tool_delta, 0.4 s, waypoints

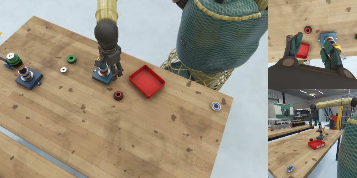R -91 752 519, 0 100 -1, -64 0 77, 68. Camera 966, 1 87 49, 100 -1 0

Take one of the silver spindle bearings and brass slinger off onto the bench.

R488585452500499500500
